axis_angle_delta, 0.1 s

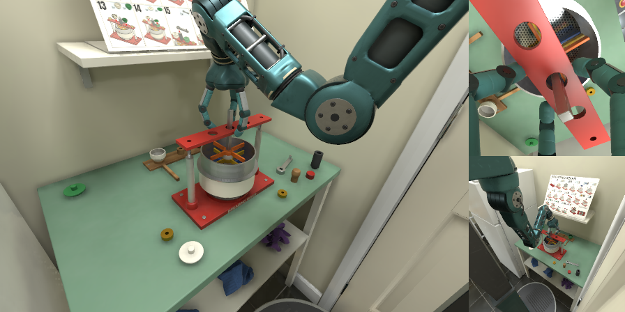R 423 84 1009, -6 0 -100, -63 77 4, 54, tips 0 -33 151, 34 19 156, -30 17 153. Base. Camera 1 360 1237, 68 -50 -53, -55 -83 6

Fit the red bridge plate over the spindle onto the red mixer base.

position: 0.0 0.1 -0.6; rotation: -0.20 0.98 0.00 0.5; gripper: 4.0; thumb: 0.0 0.6 -0.2; index: -1.4 -0.9 -0.4; middle: 0.6 -0.3 -0.2
base: 0.0 0.0 0.0
